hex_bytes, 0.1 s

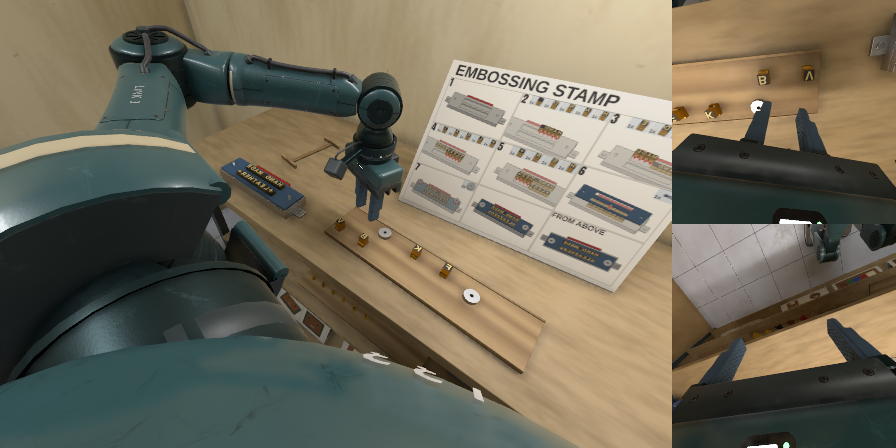R 438 186 -236, 0 100 0, -65 0 76, 110. L 62 377 398, 0 100 0, -48 0 88, 34. Base. Head 49 47. Camera 443, 0 73 68, 100 0 0

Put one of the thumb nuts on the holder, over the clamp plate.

8008008008008008000007BF77D8247F5806756B01800800800800800
